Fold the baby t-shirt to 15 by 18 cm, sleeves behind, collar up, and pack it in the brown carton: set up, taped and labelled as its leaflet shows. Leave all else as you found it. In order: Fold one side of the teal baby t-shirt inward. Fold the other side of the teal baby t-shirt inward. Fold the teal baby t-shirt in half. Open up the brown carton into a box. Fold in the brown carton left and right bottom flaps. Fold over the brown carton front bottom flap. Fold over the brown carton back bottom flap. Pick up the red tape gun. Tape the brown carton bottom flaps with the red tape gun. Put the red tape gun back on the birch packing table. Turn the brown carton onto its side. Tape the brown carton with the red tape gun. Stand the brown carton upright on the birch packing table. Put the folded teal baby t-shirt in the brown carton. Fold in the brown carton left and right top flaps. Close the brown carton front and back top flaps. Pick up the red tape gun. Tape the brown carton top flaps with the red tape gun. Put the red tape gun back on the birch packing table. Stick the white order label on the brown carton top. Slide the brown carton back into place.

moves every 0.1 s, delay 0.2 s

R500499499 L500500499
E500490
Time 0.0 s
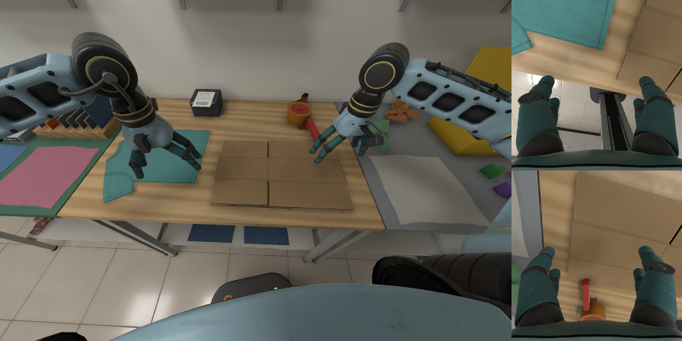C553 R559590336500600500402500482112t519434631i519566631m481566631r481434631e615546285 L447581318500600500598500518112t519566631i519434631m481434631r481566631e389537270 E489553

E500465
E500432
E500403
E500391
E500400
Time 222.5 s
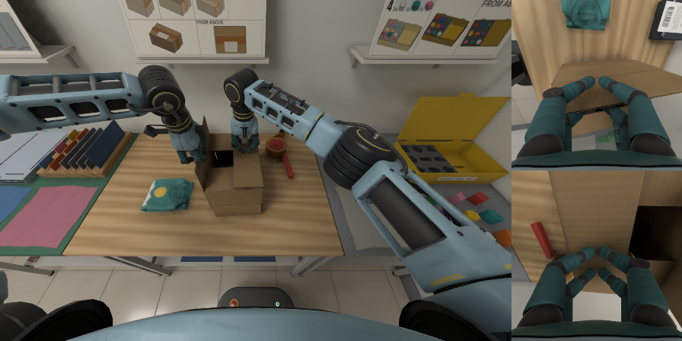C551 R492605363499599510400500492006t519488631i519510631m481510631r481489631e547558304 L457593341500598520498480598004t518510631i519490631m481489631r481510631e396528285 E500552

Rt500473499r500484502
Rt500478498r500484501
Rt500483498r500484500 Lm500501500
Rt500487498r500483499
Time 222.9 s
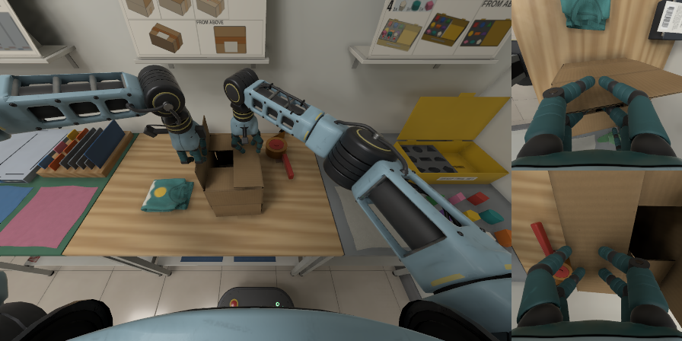C551 R492605363499599510400500492040t519453634i519510631m481510631r481472634e547558304 L457593341500598520498480598004t518510631i519490631m481490631r481510631e396528285 E500552

Rr500483498 L501500499
Rr500485498
Rr500489499
Rr500492499
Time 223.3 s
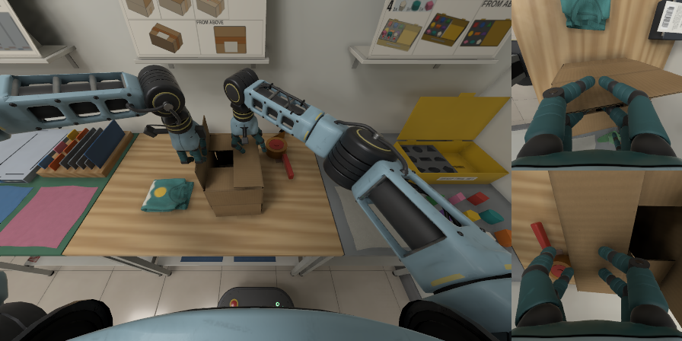C551 R492605363499599510400500492059t518435632i519510631m481510631r481453634e547558304 L457593341500598520498480598004t518510631i519490631m481490631r481510631e396528285 E500552

Rr500493499
Rr500493499
Rr500491497
Rr500491497
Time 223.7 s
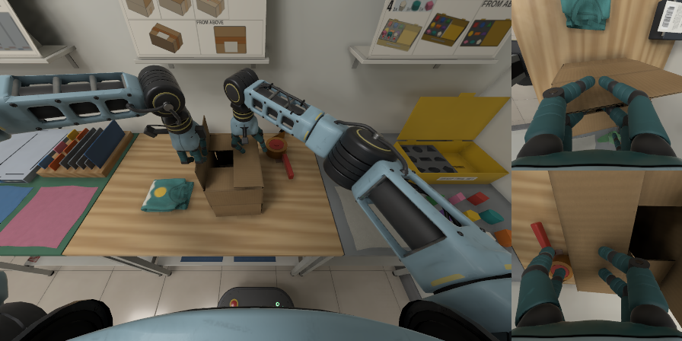C551 R492605363499599510400500492060t518434631i519510631m481510631r481441633e547558304 L457593341500598520498480598004t518510631i519490631m481490631r481510631e396528285 E500552

hold
hold
hold
hold
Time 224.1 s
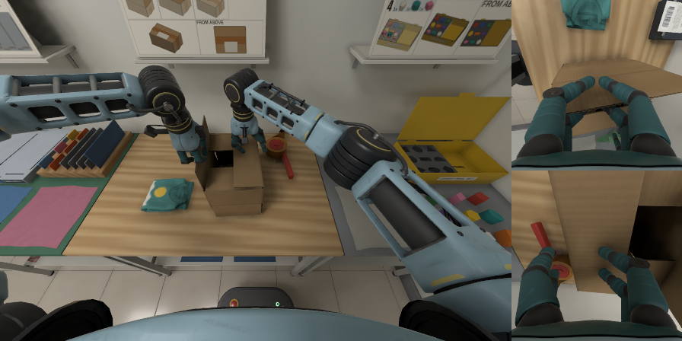C551 R492605363499599510400500492060t518434631i519510631m481510631r481432630e547558304 L457593341500598520498480598004t518510631i519490631m481490631r481510631e396528285 E500552

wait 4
R501501499500500501500 L501499500
R501501499500499503500 L501499501
R502502499499499506500 L501499503
R503503499498499508500 L502499504500499500500
R503503499498499509500 L502498505m500500501
R503504499498499510500 L503498506
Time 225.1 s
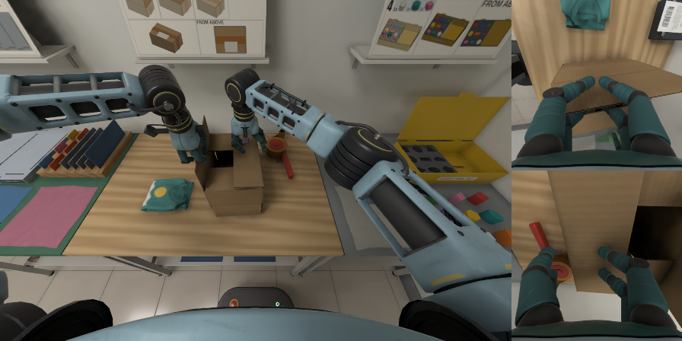C551 R492605363497599510400498492059t518434631i519509631m481510631r481430630e548558304 L457593341500598520498480598004t518510631i519490631m481490631r481510631e396528285 E500552

R503504499498499511500 L502498506501499500500
R503504499498499511500 L502498506
R503504499497499511500 L503498506
R502504499497499511500 L503498506500499501500m500500499
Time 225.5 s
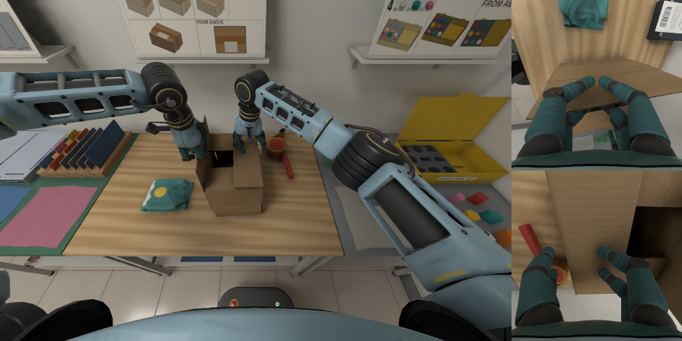C551 R492605363487599508401487491059t518434631i519509631m481510631r481430630e553561304 L458592343500598520497480598004t518510631i519490631m481490632r481510631e397528286 E500552

R502504499497499511500 L503498506
R502504499498499511500 L502498507500498500500
R502504499498499511500 L502498506
R502504499498499511500e511507499 L502498506
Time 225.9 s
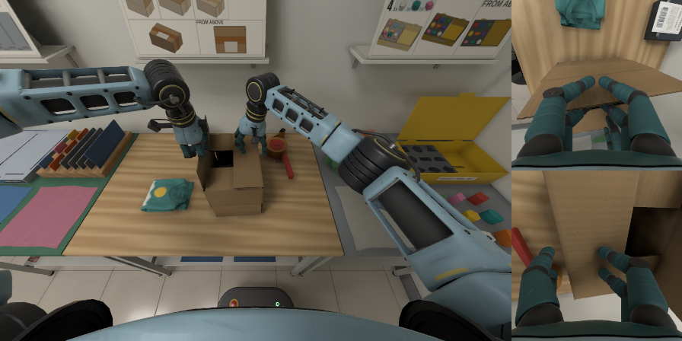C551 R492606363475597504403475491059t518434631i519509631m481510631r481430630e557564304 L458592345499598521496479598004t518510631i519490631m481490631r481510631e399528287 E500552

R502504499497499511500 L502498506
R502504499497499511500 L502498506500499500500
R502504499497500511500 L502498507
R502505499498500511500 L502498506
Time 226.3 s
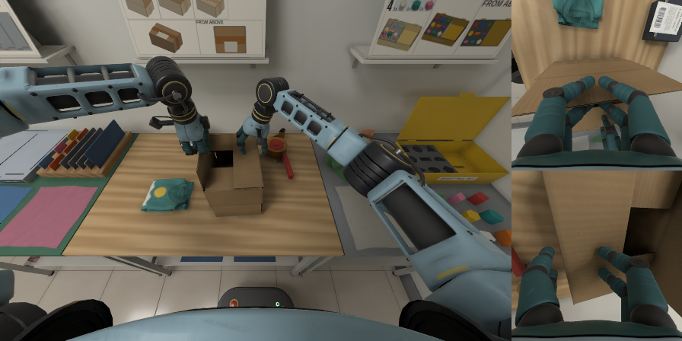C551 R492607363464593501407464491059t518434631i519509631m481510631r481430630e561566304 L459591348499598521495479598004t518510631i519490631m481490631r481510631e400528288 E500552

R502505499498500511500 L502497507501499500500
R501505499498500511500 L502498506
R501504499498500510500 L502498506
R501504499498500509500 L502498505500499501500
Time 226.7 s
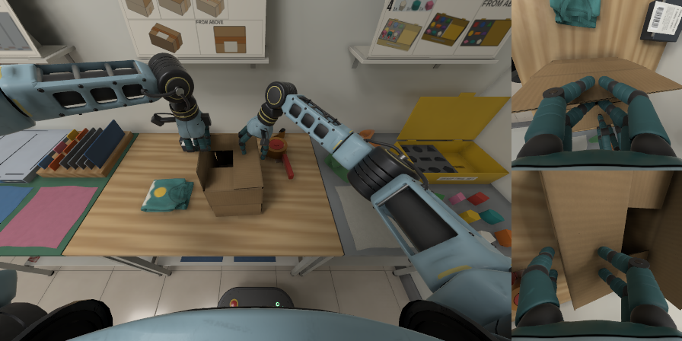C551 R493608363453588498412453492059t518434631i519509631m481510631r481430630e564569303 L459591350499598520494480598004t518510631i519490631m481490631r481510631e402528289 E500552

R501503499498500508500 L502498504
R501503499499500506500 L501499503500499500500
Ri500499500
hold
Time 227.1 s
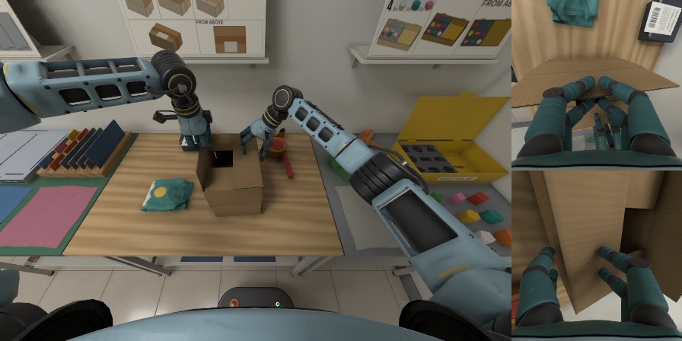C551 R493609363444583496418444493060t518434631i519510631m481510631r481430630e565572302 L460590352498598521493479598004t518510631i519490631m481490631r481510631e403528291 E500552

hold
hold
hold
L502499499
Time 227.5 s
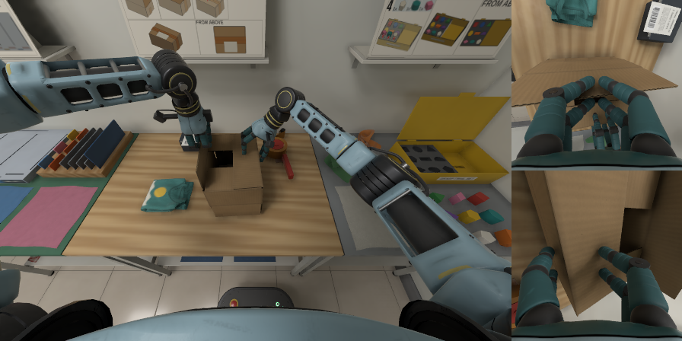C551 R493609363441581496419441494060t518434631i519510631m481511631r481430630e566573301 L459590353498598521492479597004t518510631i519490631m481490631r481510631e403528291 E500552

L504499500
L507499500
L508500500
L508500500
L508500500
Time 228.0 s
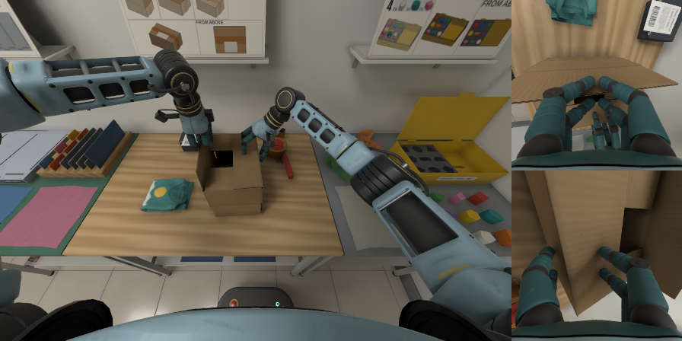C551 R493609363441581496419441494060t518434631i519510631m481511631r481430630e566573301 L461590353498598521492479597004t518510631i519490631m481490631r481510631e404528291 E500552

L508500500i500500501
L508500500
L509500500e509496504
L509500500e509496504
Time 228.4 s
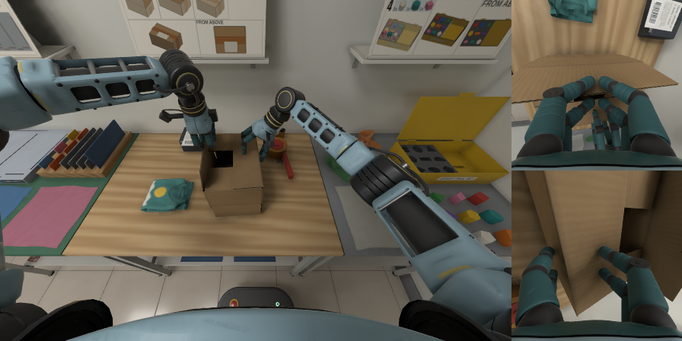C551 R493609363442581496419441494060t518434631i519510631m481510631r481430630e566573301 L463590353498598521492479597004t518510631i519490631m481490631r481510631e406528292 E500552

L509501500e509497504
L509501500e508500505
L509502500500500500500
L509502500
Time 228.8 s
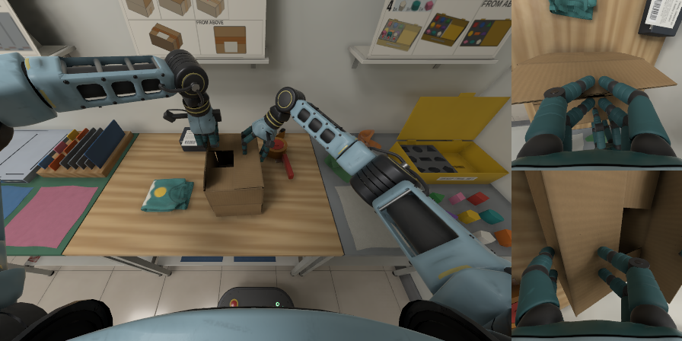C551 R493609363442581496419441494058t518434631i519509630m481510631r481430630e566573301 L465591354498598521492479597004t518510631i519490631m481490631r481510631e408527293 E500552

Rt500501500 L509502500
Rt500502500 L509503500
Rt500503500 L510503500i500499500
Rt500504500 L510503500
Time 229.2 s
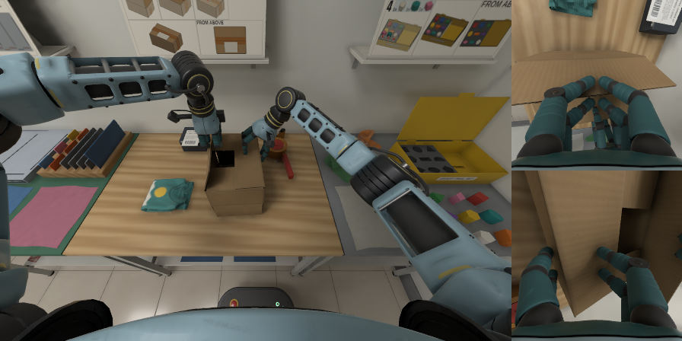C551 R493609364442581495419441494058t518433631i519507630m481510631r481430630e566573302 L468591354498598521492479597004t518510631i519490631m481490631r481510631e410527295 E500552

L509503500i500499500
L509504500
L509504500i500499500
L509504500
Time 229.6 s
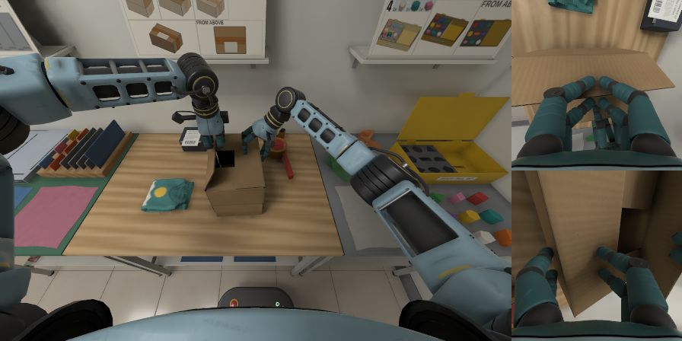C551 R493609364442581495419441494057t518434630i519507630m481510631r481430630e566573301 L470592354497598521492479598004t518510631i519490631m481490631r481510631e412527296 E500552

L509504499
L508504498
L507503497i500498501
hold
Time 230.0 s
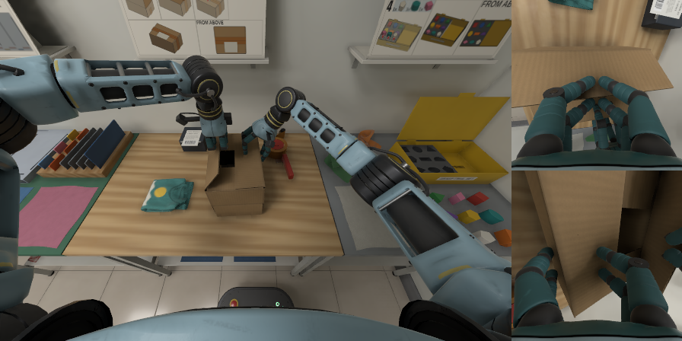C551 R493609364442581495419441494057t518434630i519507630m481510631r481430630e566573301 L472593354497598521492479597003t518510631i519491630m481490631r481510631e413528296 E500552

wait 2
Li500496502
L503501498i500495502
L505502496
L506503495500500499500i500494502
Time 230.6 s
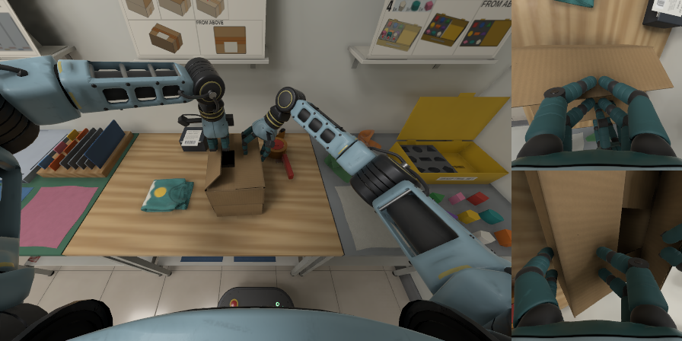C551 R493609363442581495419441494057t518434630i519507630m481510631r481430630e566573301 L473594354498598521492479597002t518510631i519492630m481490631r481510631e414528297 E500552

L507504494
L507504493i500493503
L506504493i500492503
L506504493i500491504
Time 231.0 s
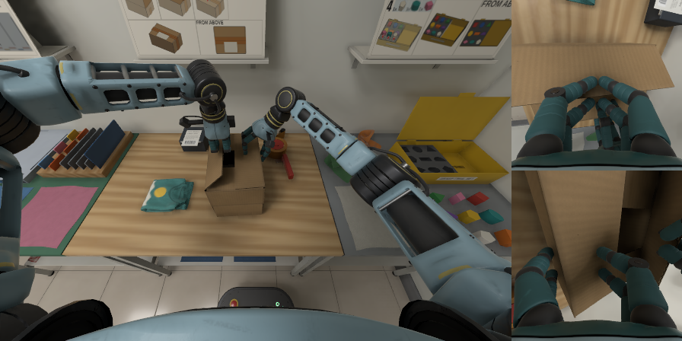C551 R493609363442581495419441494057t518434630i519507630m481510631r481430630e566573301 L474595353498598521492479597001t518510631i519493629m481490631r481510631e414528297 E500552

L505504493i500490504
L505505492i500489504
L505505492i500488504
L505505492
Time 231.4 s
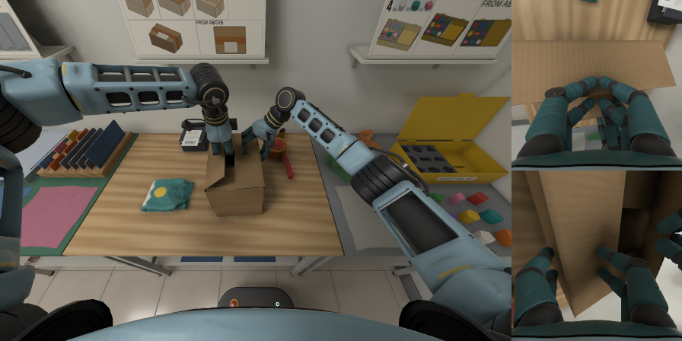C551 R493609363442581495419441494057t518434630i519508630m481510631r481430630e566573301 L476595351498598521492479597001t518510631i519493630m481490631r481510631e414528297 E500552

L505505493i500487504
L505505493
L505505493i500487504
L505505492i500488504
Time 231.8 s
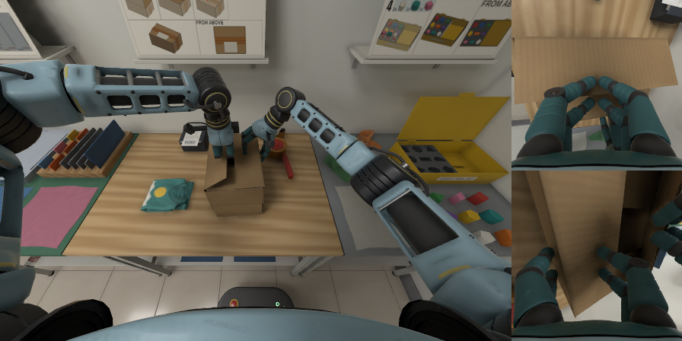C551 R493609363442581495419441494057t518435630i519508630m481510631r481430630e566573301 L477597349498598521492479597003t518510631i519491630m481490631r481510631e414528297 E500552

L505505492
L505506493
L504506493
L504506493
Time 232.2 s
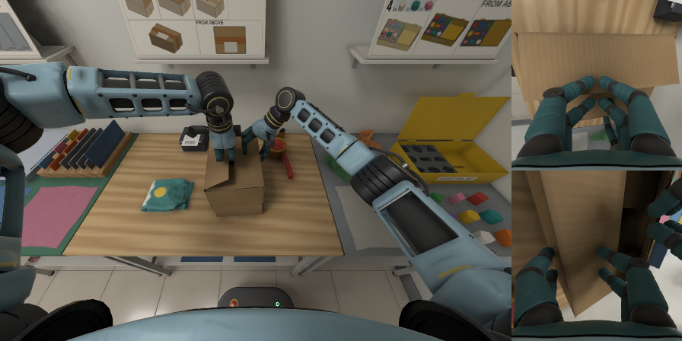C551 R493609363442581495419441494057t518435630i519508630m481510631r481430630e566573301 L478598347498598521492479597005t518510631i519489631m481490631r481510631e415528297 E500552

L504505493
L504505493
L504505493i500491503
L504506493
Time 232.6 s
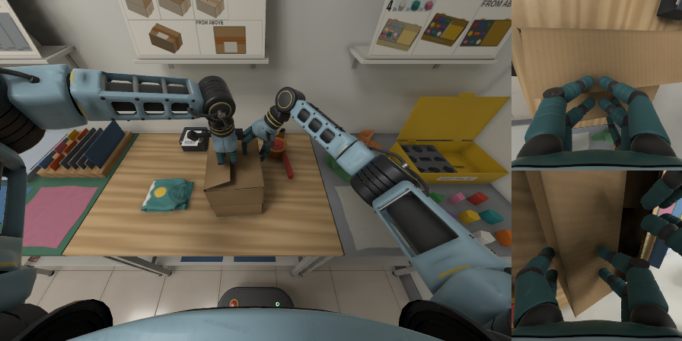C551 R493609363442581495419441494057t518435630i519508630m481510631r481430630e566573301 L479599345498598521492479597005t518510631i519489632m481490631r481510631e415528297 E500552

L503506492
L503506492i500492502
L503506492i500493502
Rt500499502 L503506493
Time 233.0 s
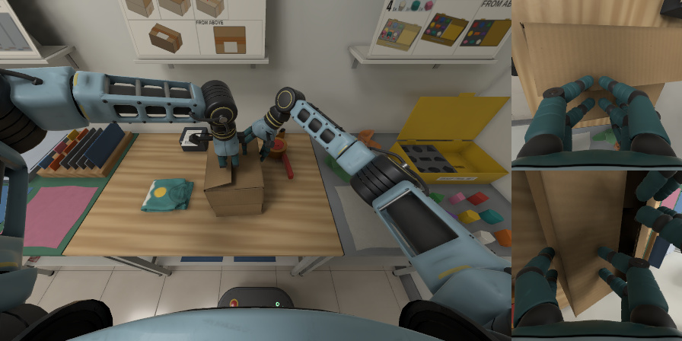C551 R493609363442581495419441494057t518435630i519509631m481510631r481430630e566573301 L481601343498598521492479597006t518510631i519488632m481490631r481510631e415528298 E500552

Rt500504504 L503506493i500493502
Rt500507505 L503506493
Rt500504503 L503506494i500494502
Rt500502501i500498500 L503507495
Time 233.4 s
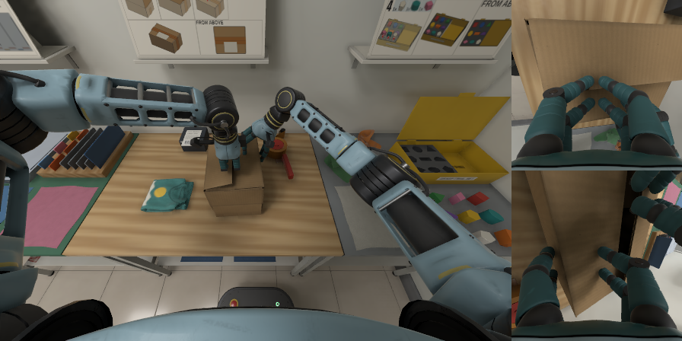C551 R493609363442581495419441494058t518435632i519509631m481510631r481430630e566573301 L481602341498598521492479597005t518510631i519489632m481490631r481510631e416528298 E500552

Ri500497499 L503508496
R498502498500500501500 L503508497
L503509498i500494502
L502509498
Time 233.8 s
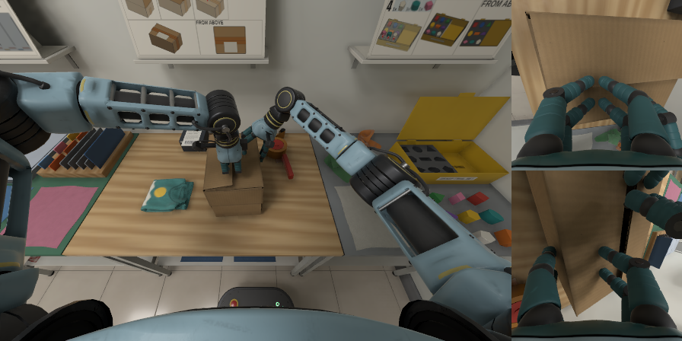C551 R493609363442581495419442494058t518436633i519510631m481511632r481430630e566573301 L482604340498598521492479597005t518510631i519489632m481490631r481510631e416529298 E500552

L502508499i500495501
L501506499
hold
L500503499
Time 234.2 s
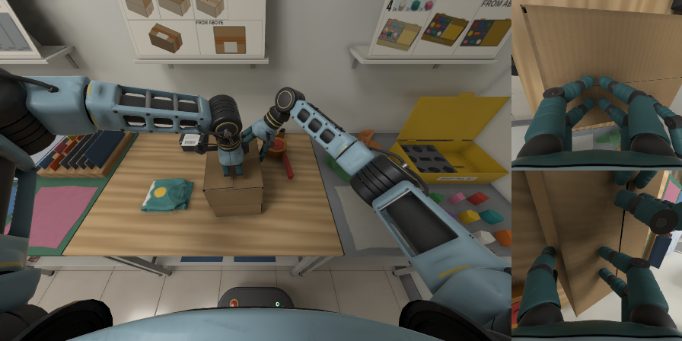C551 R493609363441581495419441494058t518435633i519510631m481511632r481430630e566573301 L483606340498598521492479598005t518510631i519489631m481490631r481510631e417530299 E500552

Li500496502
R499502499
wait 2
R500500499
R501499499
R503497499
R504495499 Lm500499501
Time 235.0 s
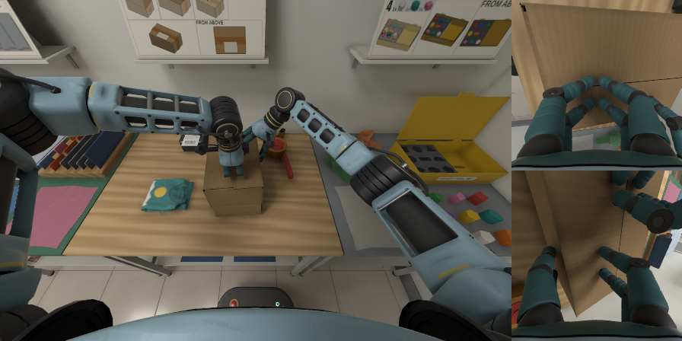C551 R493609363442581495419441493058t518436633i519510631m481511632r481430630e566573302 L483607340498598521492479598004t518510631i519490631m481490631r481510631e417530299 E500552

R505494500 L500503500i500496502
R505493500
R506494500
R505495500 L499503500
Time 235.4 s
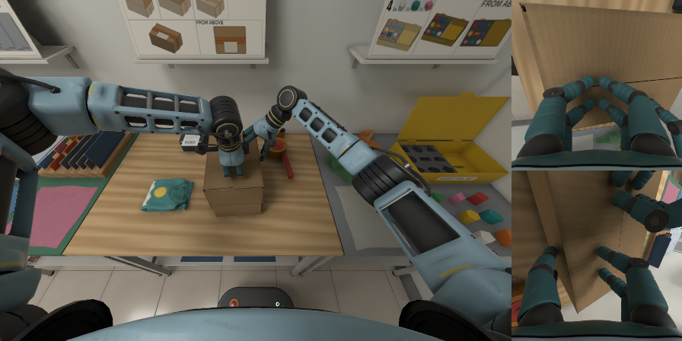C551 R494608363441581495419441494054t518437634i519508631m481510631r481430630e567573301 L483606340498598521492479598004t518510631i519490631m481490631r481510631e417530299 E500552

R503497500
Lm500498501
hold
L500500499
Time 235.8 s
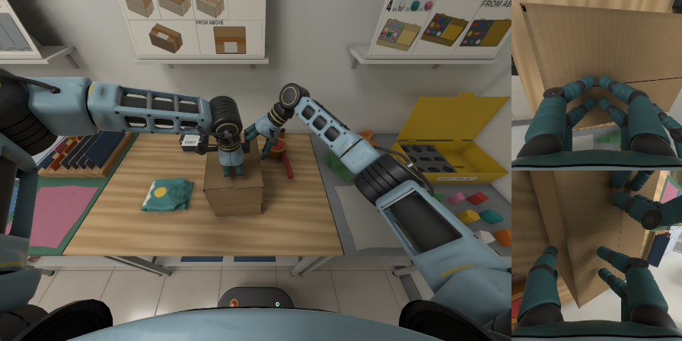C551 R495606364441581495420441494054t518437634i519508630m481510631r481430630e568572302 L483606340499598521492479598004t518510631i519490631m481491631r481510631e417530299 E500552

hold
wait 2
Lm500498501
R501499498 Li500497501
R505493499
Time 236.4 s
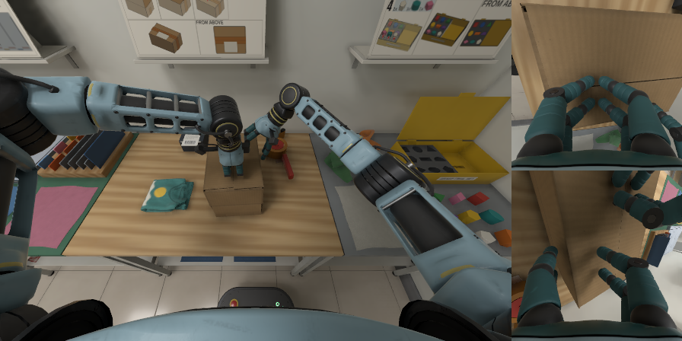C551 R495606364441581495420441494054t518437634i519508630m481510631r481430630e568572301 L483606340499598521492479598004t518510631i519490631m481490631r481510631e417530299 E500552

R510486500 L499502500m500497501
R516480501 L499503500
R523479501 L499504500
R533485503 L499506499
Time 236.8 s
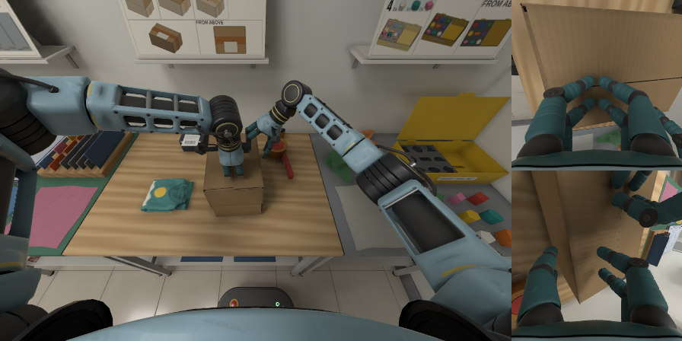C551 R497604364441581496420441494054t518437634i519508630m481510631r481430630e569572301 L483606340499598521492479598005t518510631i519489631m481490631r481510631e417530299 E500552

R542493505 L499506499
R548501506 L499507499
R549506507500500499500 L499507500
R543509506502500494500 Lm500496502
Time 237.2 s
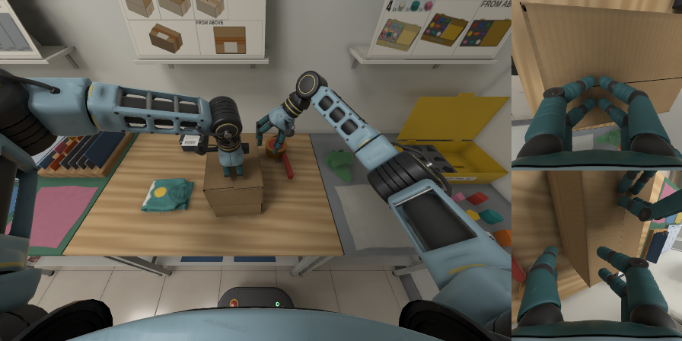C551 R508600365441581496420441494054t518438634i519508630m481510631r481430630e574570301 L483607340499598521492479597004t518510631i519490631m481491631r481510631e417530299 E500552

R535510506505500488500 Lm500495502
R528511505508501482500 L498506501
R524512504510501479500
R521514503510501478500 Li500495503m500494503
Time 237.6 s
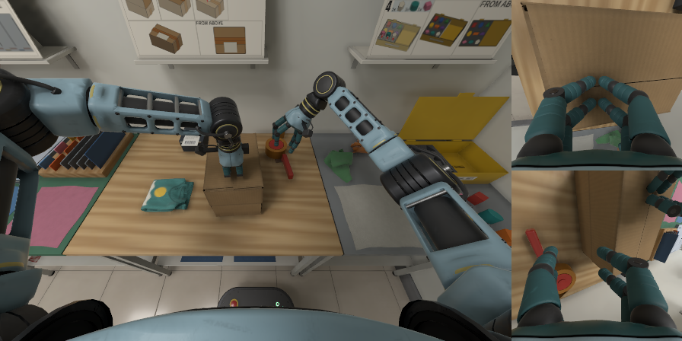C551 R522602368447585498416447492054t518438634i519508630m481510631r481430630e580570300 L483607340498598521492479597003t518510631i519491630m481492630r481510631e417531300 E500552

R520516503510500478500
R517518502510501478500e506496499 Lm500493503
R514519502510501478500e504497499 Li500494503
R510519501509501480500e502497500
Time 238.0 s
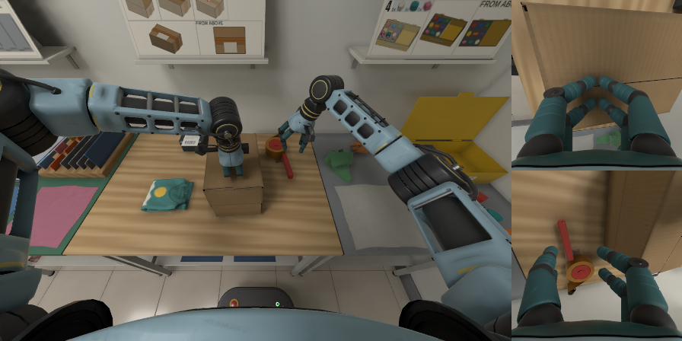C551 R529607369469595509405470488054t518438634i519508630m481510631r481430630e583569299 L483607340498598521492479598003t518510631i519491631m481492631r481510631e417531300 E500552

R506518501508500482500 Lm500492503
R503515501507500485500
R501512500506500488500 Li500494503
R500508500 Lm500491503
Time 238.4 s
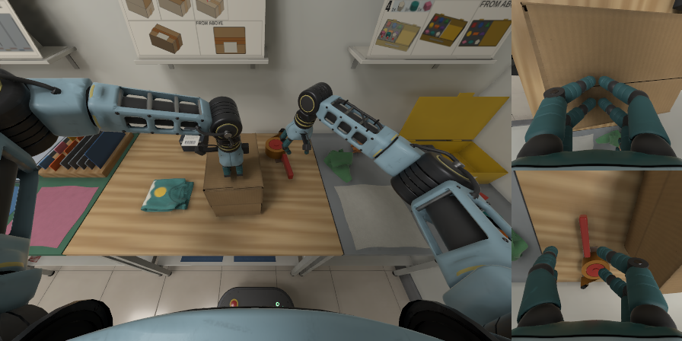C551 R533613369490598519401493487054t518438634i519508630m481510631r481430630e584568299 L483607340498598521492479598003t518510631i519491631m481492631r481510631e417531300 E500552

R499505500502500496500 Li500493503
R499502500
Lm500491503
hold
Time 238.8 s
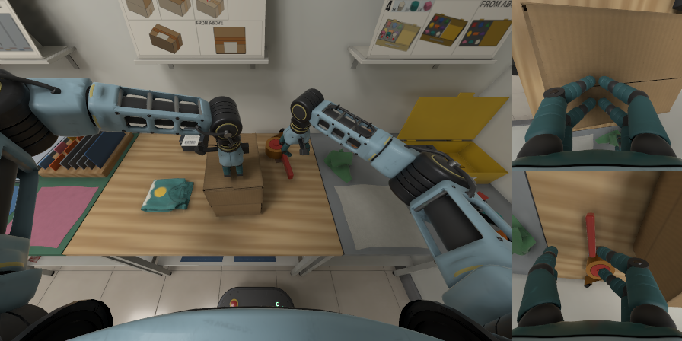C551 R534616370499597523401502487054t518438634i519508630m481510631r481430630e584569299 L483607340498598521492479597003t518510631i519491631m481491631r481510631e417531300 E500552

Lm500490503
hold
hold
R499501501
Li500493503m500490503
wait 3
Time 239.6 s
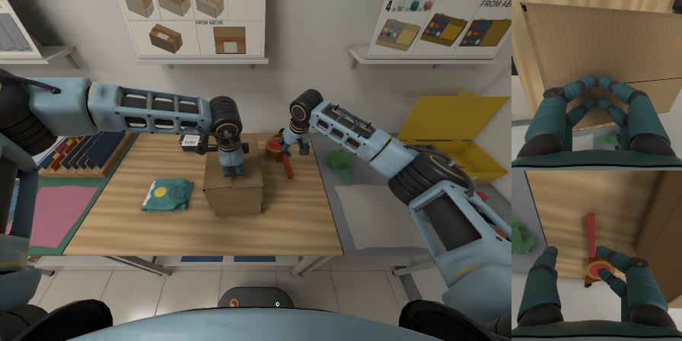C551 R534616370499597523401502487054t518438634i519508630m481510631r481430630e583569299 L483607340498598521492479597004t518510631i519490631m481491631r481510631e417531300 E500552

R501500500 L500507500m500489503 B500500501
R503500499500501500500 L501507500500501500500 B500500503
R505500499 L503507501500502500500 B500499505
R507500498500502500500 L504507501 B500499507
R510500497500503500500 L507507501500503500500 B500499510
R513500496 L509507502500503500500 B499499512
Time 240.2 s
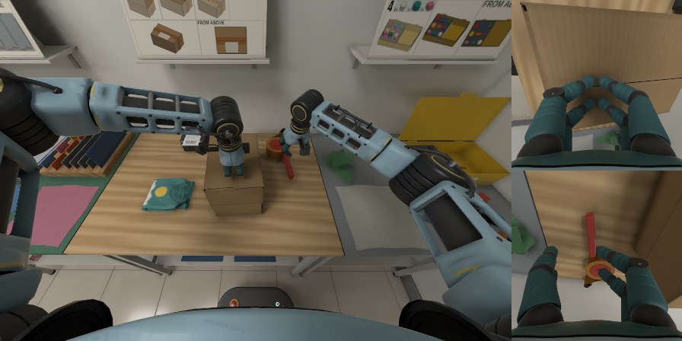C551 R535617370499597523401502487054t518438634i519508630m481510631r481430630e584569298 L484607340498598521492479598004t518510631i519490631m481490631r481510631e417531300 E500552

R515500496500503500500 L510507502500504500500i500493504 B499498514
R517500495500504500500 L512507502500504500500m500489504 B500498515
R520500494499505500500 L514507501500505500500 B500498517
R521500494499505500500 L516507502500505500500 B500498519
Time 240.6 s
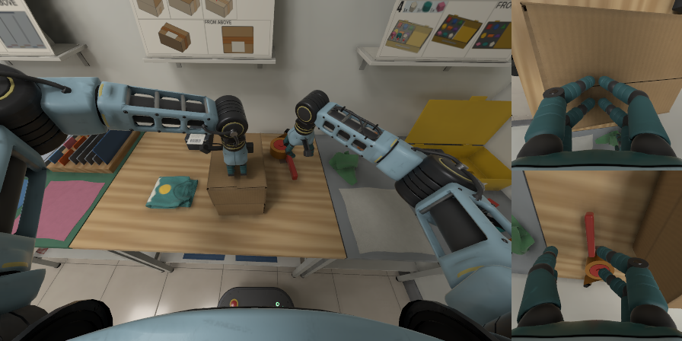C551 R538617368500597523401502490054t518438634i519508630m481510631r481430630e587569297 L487607341499598521495479598004t518510631i519490631m481490631r481510631e420531301 E500552

R523500493499505499500 L517507502500506499500 B499498521
R524500492500505499500 L519507502500506499500 B499498522
R525500491500506499500 L520507502500506499500 B499497523
R526500490500506500500 L520507501500506500500i500493502m500490503 B500497524
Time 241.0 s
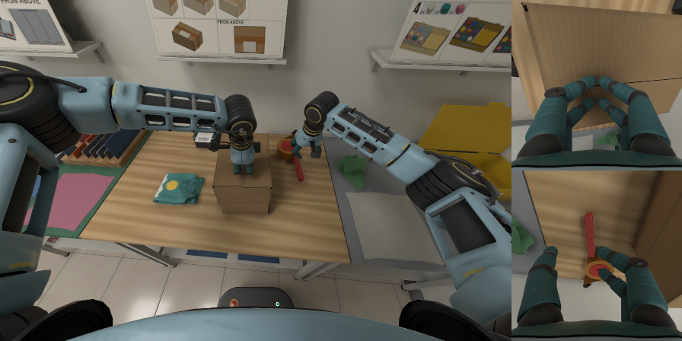C551 R545616367501597523400502496054t518438634i519508630m481510631r481430630e592569294 L492606342500598521501479598004t518510631i519490632m481490631r481510631e424532302 E500552

R527500489500506500500 L522507501500506500500 B500497524
R528500489500506500500 L522507500500507500500i500492502 B500497525
R527500488500507500500 L522507500500507500500 B499497525
R527500487499507500500 L522507500501507500500m500491503 B499497525
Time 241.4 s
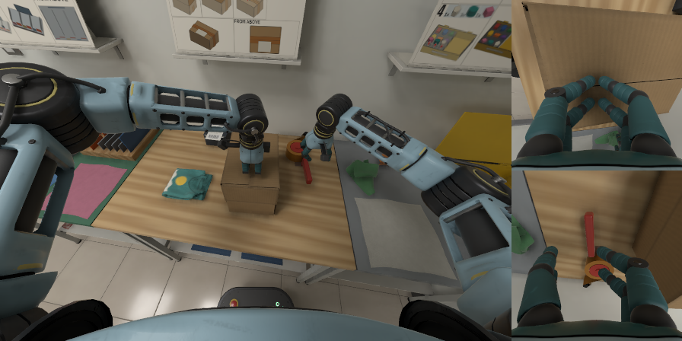C551 R554617364503597523400502502054t518438634i519508630m481510631r481430630e598569290 L499606342502598520507480598004t518510631i519490632m481489631r481510631e429533304 E500552

R526500486499507500500 L522507499501507500500 B499497525
R526499486500506500500 L522507498501507500500 B500497525
R525500487500506500500 L522507498500506500500 B500497524
R525500487500506500500 L521507498500506500500 B500497523
